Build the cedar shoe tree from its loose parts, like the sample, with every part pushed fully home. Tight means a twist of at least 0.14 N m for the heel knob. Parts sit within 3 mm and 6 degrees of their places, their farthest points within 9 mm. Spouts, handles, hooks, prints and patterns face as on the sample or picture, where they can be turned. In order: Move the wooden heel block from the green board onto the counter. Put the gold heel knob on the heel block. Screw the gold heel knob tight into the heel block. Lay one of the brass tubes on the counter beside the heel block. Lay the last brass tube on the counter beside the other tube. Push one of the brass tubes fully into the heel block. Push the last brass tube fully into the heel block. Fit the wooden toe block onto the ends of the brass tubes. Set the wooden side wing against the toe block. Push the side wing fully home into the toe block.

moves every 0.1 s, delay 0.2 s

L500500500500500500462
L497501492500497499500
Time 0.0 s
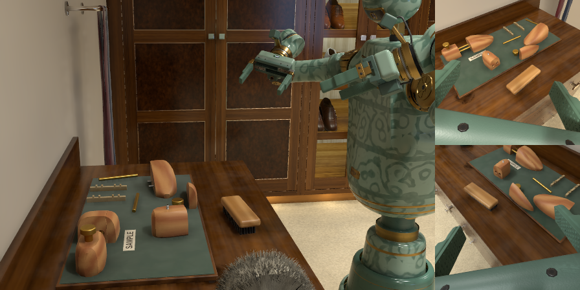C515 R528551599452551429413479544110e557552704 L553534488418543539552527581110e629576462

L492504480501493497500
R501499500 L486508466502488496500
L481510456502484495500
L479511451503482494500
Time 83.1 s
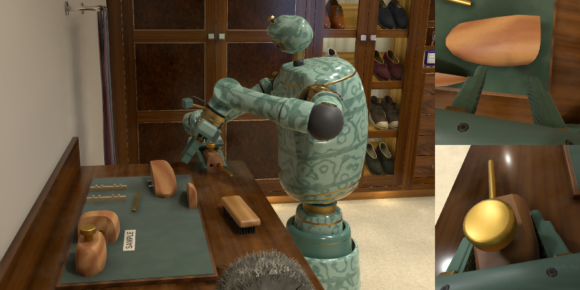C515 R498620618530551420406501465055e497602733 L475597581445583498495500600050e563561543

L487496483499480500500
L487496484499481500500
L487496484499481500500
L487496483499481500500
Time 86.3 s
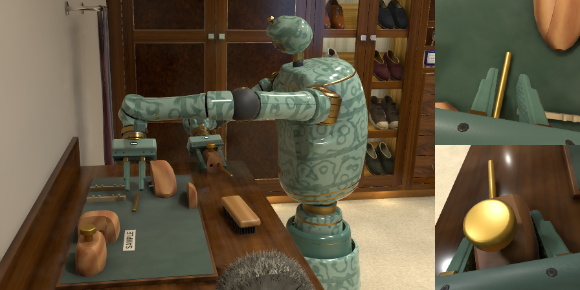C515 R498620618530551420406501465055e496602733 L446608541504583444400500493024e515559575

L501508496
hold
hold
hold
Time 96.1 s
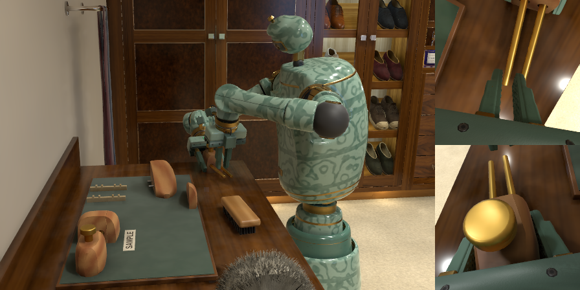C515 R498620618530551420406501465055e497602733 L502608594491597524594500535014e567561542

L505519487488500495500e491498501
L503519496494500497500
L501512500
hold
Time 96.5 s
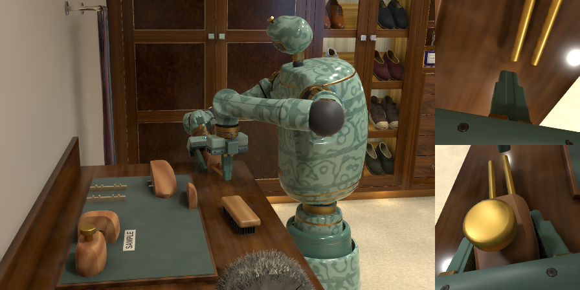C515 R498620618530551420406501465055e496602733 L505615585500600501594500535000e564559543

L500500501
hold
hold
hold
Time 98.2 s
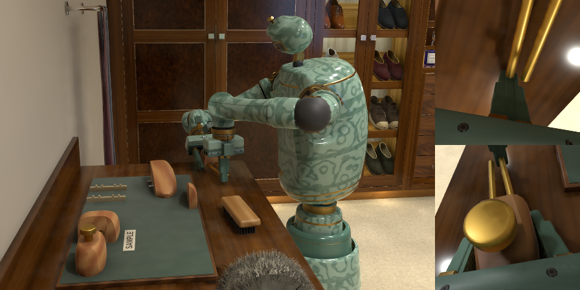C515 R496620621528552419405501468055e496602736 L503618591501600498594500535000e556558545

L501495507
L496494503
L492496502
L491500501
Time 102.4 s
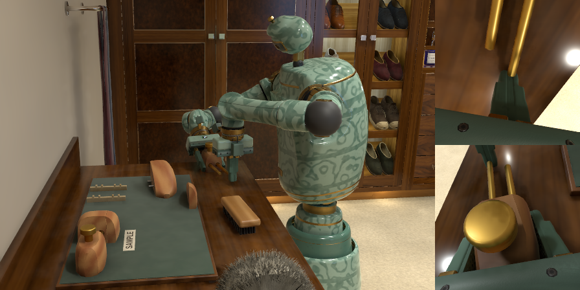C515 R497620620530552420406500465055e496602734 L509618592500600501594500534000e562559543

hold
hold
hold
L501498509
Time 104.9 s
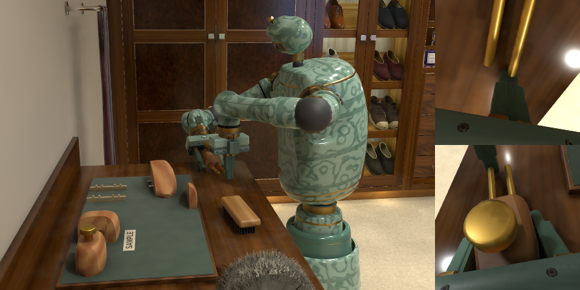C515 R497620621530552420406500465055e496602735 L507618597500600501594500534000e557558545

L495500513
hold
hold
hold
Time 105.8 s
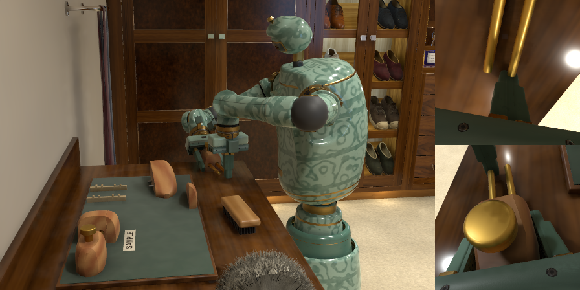C515 R497620620530552420406500465055e496601735 L506617598500600501594500534000e555557545

L500479490504500502500
L490475489509501503500
L478477489514502505500
L470481489516502506500
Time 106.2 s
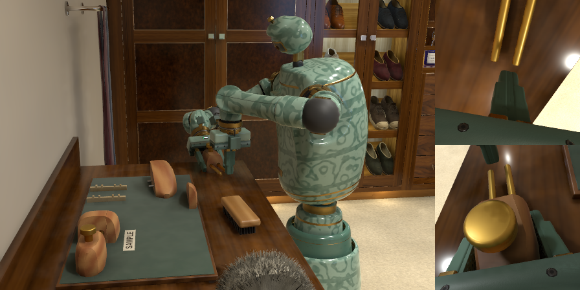C515 R498620619530552420406500465055e496602733 L506611594498600506594500533000e561558543

L467482489517502506540
L465483489517501506540
L464485489517501506540e490496501
L463485490517502506540
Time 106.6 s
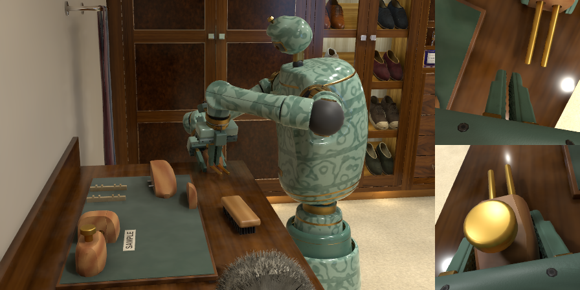C515 R498620619530552420406500465055e496602733 L494603589490595530595500530021e564559543

L464484490517502507536
L464485489517502506500
L464485489517502506500
L464486489517501506500
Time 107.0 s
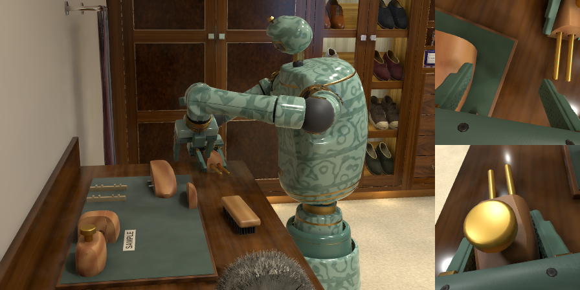C515 R498620619530552420406500465055e496602733 L478596585484583553596501527082e558558544

L466488489516501505500
L473497492513501504500
L482506495509501503500
L492507497
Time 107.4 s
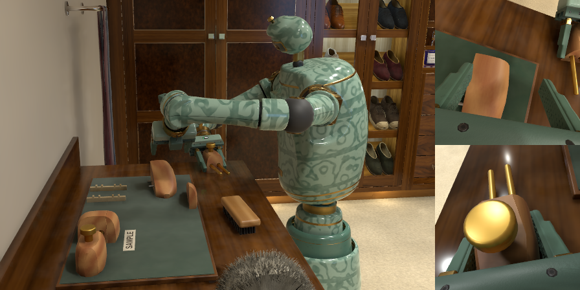C515 R498620619530552420406500465055e496602733 L465591581481569570597501525082e547559548

hold
hold
hold
L501510504499500499500
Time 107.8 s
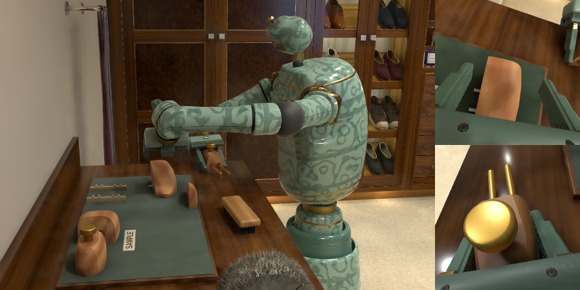C515 R498620619530552420406500465055e496602733 L460593579481562576597501524082e541562551

L500520507499500498500
L500527508499500498500
L499530509
L498529511499500500500
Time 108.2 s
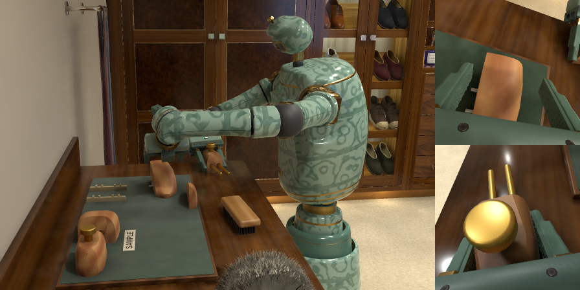C515 R498620619530552420406500465055e496602733 L460599581482563575597500524082e541563551

L498526512e497507501
L498519511e497504502
L498513508
L500507505
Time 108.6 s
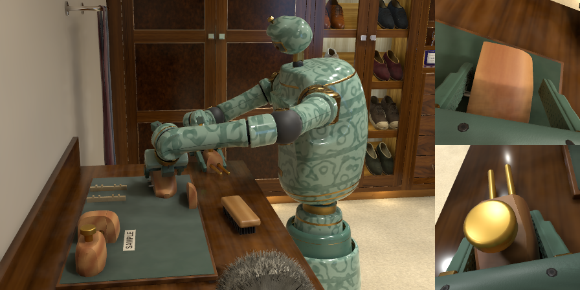C515 R498620619530552420406500465055e496602733 L459611586482564575597500524082e540567551

hold
hold
hold
L500499500500500500460
L500499500500500500460
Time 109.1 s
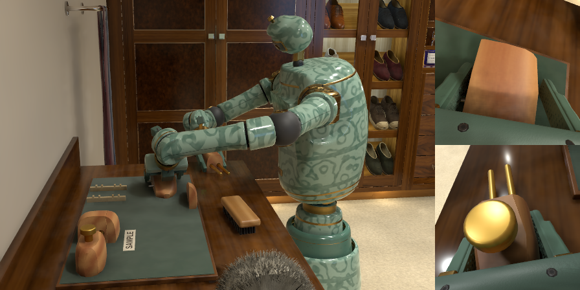C515 R498620618530552420406500465055e496601733 L458614587482564574597500524082e540568552

L500499501500500500460
L501500501500500500490
L501494500500500500490
L501483500500500500490
L505471500
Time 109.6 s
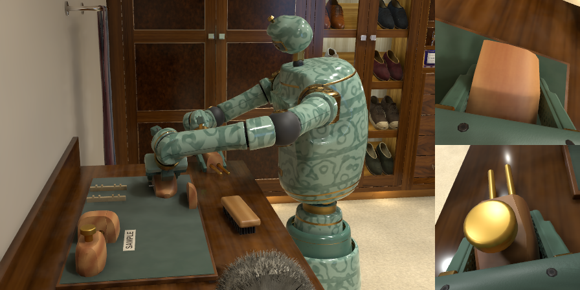C515 R498620618530552420406500465055e496602733 L458614587482564574597500524064e540568552

L514462500500499500500
L527466500500498500500
L542480500500498500500
L551493500500498500500
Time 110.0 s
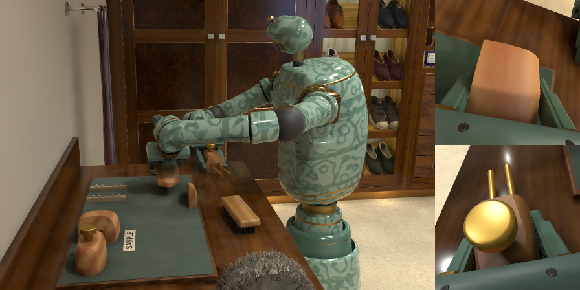C515 R498620618530552420406500465055e496602733 L461603587481564574597500525064e543565550

L555500500500497500500
L555504500500497500500
L554507500501498500500
L553510500501498499500
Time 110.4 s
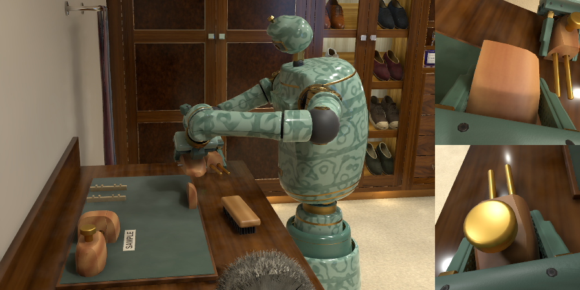C515 R498620618530552420406500465055e496601733 L481599587477565573596501529064e565565542

L552514500500498499500e553510504
Re500503500 L543522501500498499500e544511506
L526530503e526507505
L512531503e510502502
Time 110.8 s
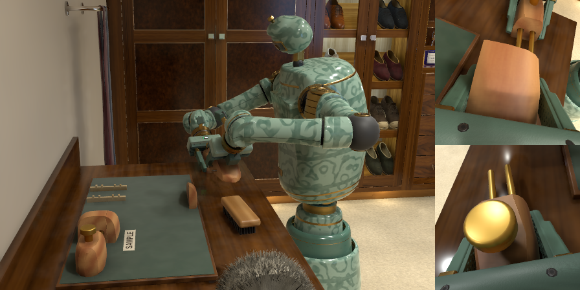C515 R498620618530552420406500465055e496602733 L503603586474564572594500533064e589569541

L504525502e502501500
L501516501
hold
hold
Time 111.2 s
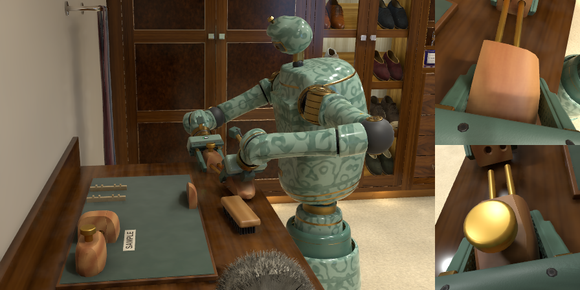C515 R498620618530552420406500465055e496602733 L510615587474564572594500534064e595571542

L501500500500499500500
hold
hold
L500501500
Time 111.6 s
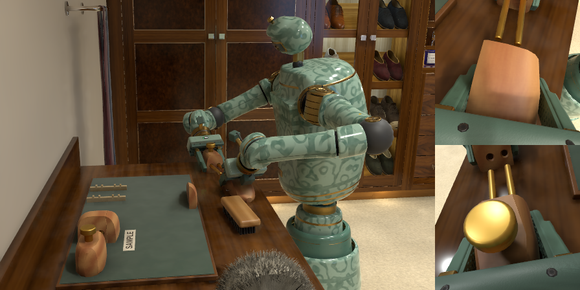C515 R498620618530552420406500465055e496602733 L510617587474564572594500534064e595571542

L500502500
R500500500500500500500 L500499500
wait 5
L497499509
L494499517500499500500
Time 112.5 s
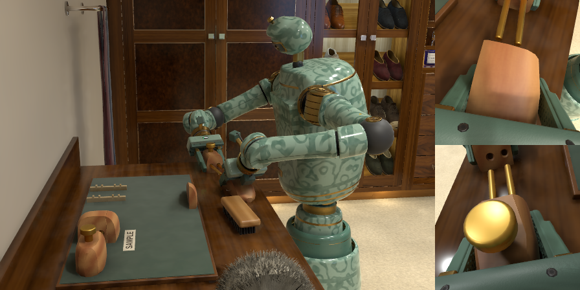C515 R498620618530552420406500465055e496602733 L510617587474564572594500535064e595571542

L494499519
L495499515
L496498510
hold
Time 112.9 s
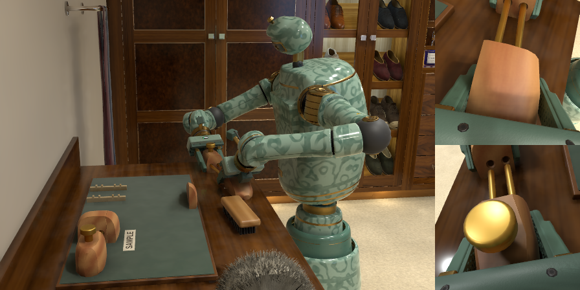C515 R498620618530552420406501465055e496602733 L508617593473564572594500535064e593571542

L500499502
L501500502
L500501502
L498500502
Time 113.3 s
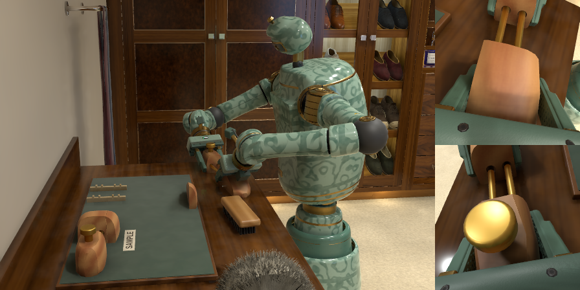C515 R498620618530552420406500465055e496602733 L507617595473564572594500535064e591570541

hold
L499499503
L499499506
L498499509
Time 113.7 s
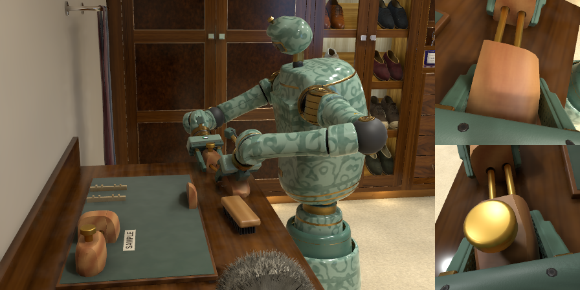C515 R498620619530552420406501466055e496602733 L506617596473564572594500535064e591570541

L498499509
hold
L499499505501500501500
hold
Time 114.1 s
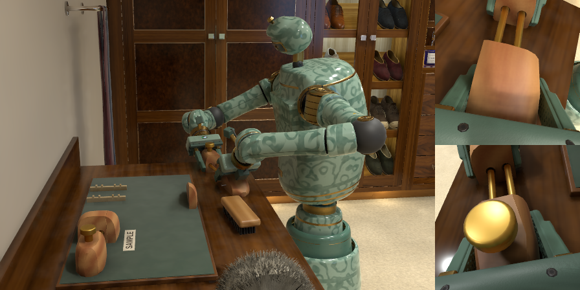C515 R497620620530552420406501465055e496602734 L506617597473565571593500536064e590570541

hold
L501499502
L502499499
L502499497
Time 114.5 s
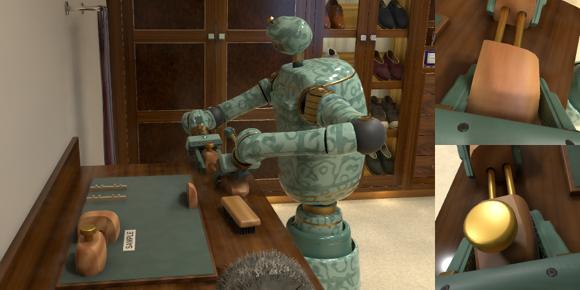C515 R497620620530552420406501465055e496602734 L506617597473564571593500536064e590570541

L502499496
L502499497
hold
hold
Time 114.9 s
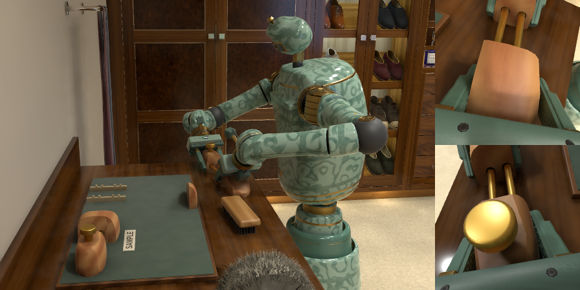C515 R498620619530552420406501465055e496602733 L506617596473564572594500535064e591570541

L501499497
L502499495
hold
hold
hold
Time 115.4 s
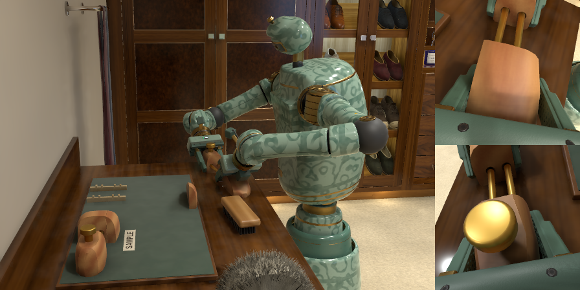C515 R498620618530552420406501466055e496602733 L507617595473564572594500535064e592570541

L502500495499499499500
hold
L501499496
L501498498
L501499500
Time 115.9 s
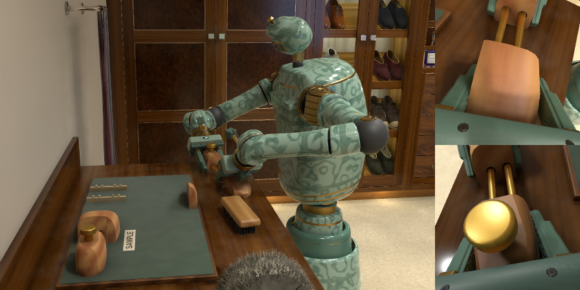C515 R498620618530552420406501465055e496602732 L507617595473564572593500536064e592570542

L501501503
L499502503
L497501502
L498500502
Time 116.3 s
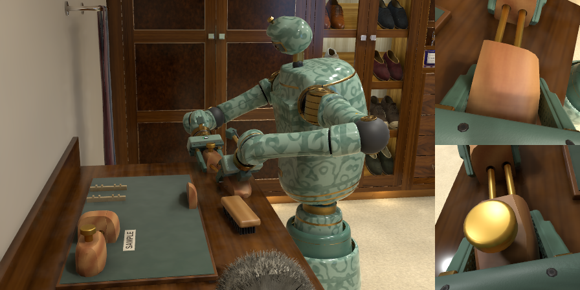C515 R498620618530552420406501465055e496602733 L507617595472564572593500536064e592570542

L499500503
L499500506
L499500507
L499499506
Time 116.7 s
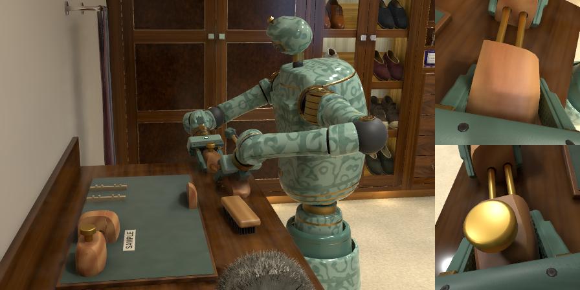C515 R498620618530552420406501465055e496602733 L506617596472564572593500536064e591570541

hold
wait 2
L500500502
L501500500
L502499498
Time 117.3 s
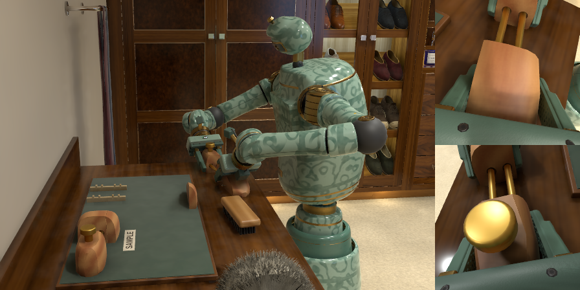C515 R498620619530552420406501465055e496602733 L506617597472565571593500537064e591570541

L502499496
hold
hold
hold
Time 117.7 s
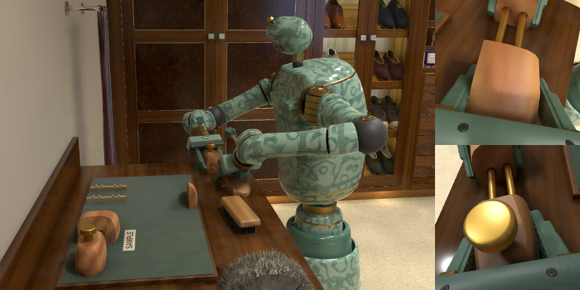C515 R498620618530552420406501465055e496602733 L506617596472564571593500536064e591570541

L502499497
L502499495
hold
hold
hold
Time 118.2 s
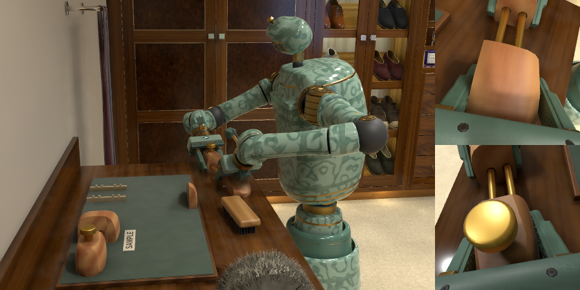C515 R498620618530552420406501465055e496602732 L507617595473564572593500536064e592570541

L502499496
L502499495501500499500
L501498496
L501498497
L501499499
L501501501
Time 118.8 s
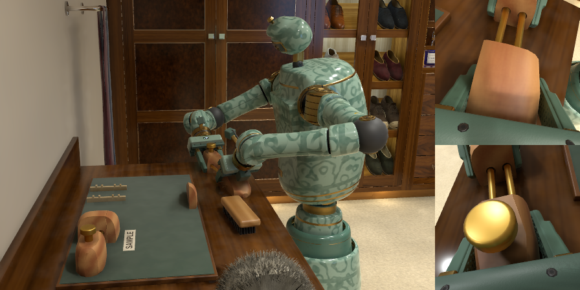C515 R498620618530552420406501466055e496602732 L507617595473564572593498536064e591570541

L499501501
L497501501500500500500
L498500502
L499500504
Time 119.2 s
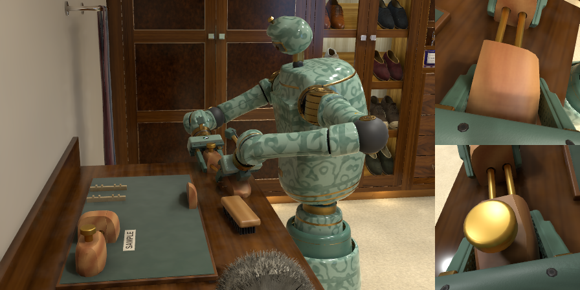C515 R498620618530552420406501465055e496602732 L507617595473564572593499536064e591570541

L499500506
L498499507
L499499507
hold
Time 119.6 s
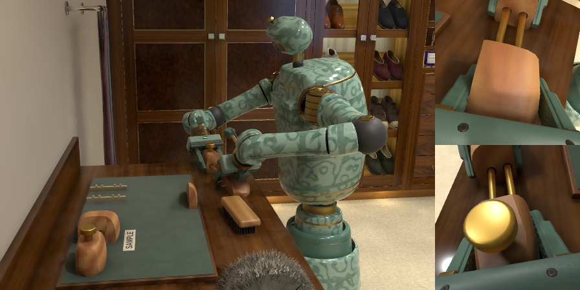C515 R498620619530552420406501465055e496602733 L506617596472564572593499536064e591570541

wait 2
L500500502
L501500500
L502500497
L503500496
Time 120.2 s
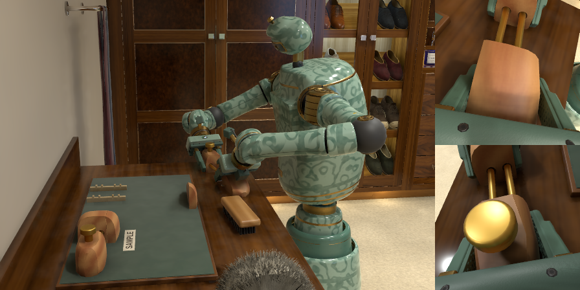C515 R497620619530552420406501465055e496602734 L506617597473564572593499536064e590570541

L502500497
hold
hold
L501500497
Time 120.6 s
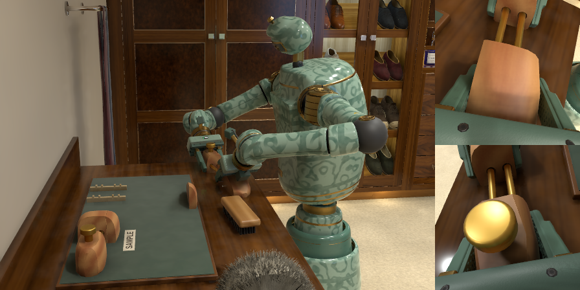C515 R498620618530552420406501465055e496602733 L507617596473564572593499536064e591570541

L502500495
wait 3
L500500500
L498500504
L497500508
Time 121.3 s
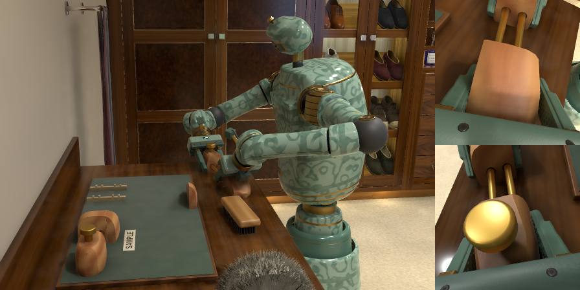C515 R498620618530552420406501465055e496602732 L507617595473564572593499536064e591570541

L496499510
L497500509
hold
hold
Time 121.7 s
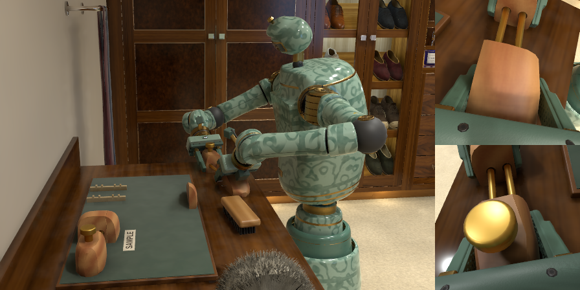C515 R497620619530552420406501465055e496602734 L506617597473564572593499536064e590570541

L499499506
L499498507
L500499507
L500501508
L498501507
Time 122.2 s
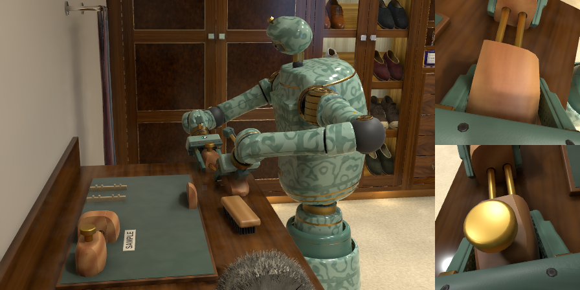C515 R497620620530552420406501465055e496602734 L506617597473564571593499536064e590570541

L497500506
hold
L499500507
hold
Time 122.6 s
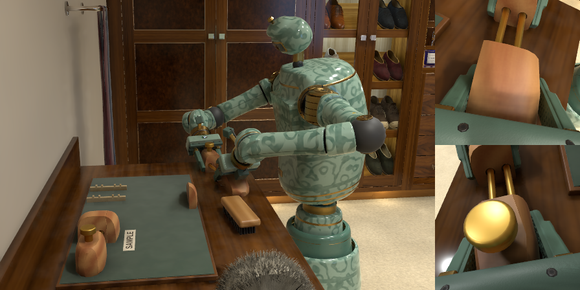C515 R497620620529552420406501466055e496602734 L505617598472564571593499537064e590570541

hold
hold
L498499510
L497499514
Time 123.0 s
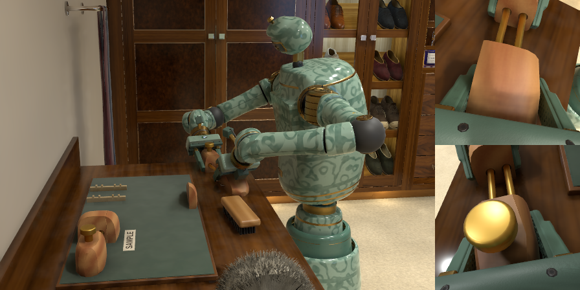C515 R497620620529552420406501466055e496602734 L505617598472564571593499537064e590570541

L496499516
L495499515
L495499514
L496499514
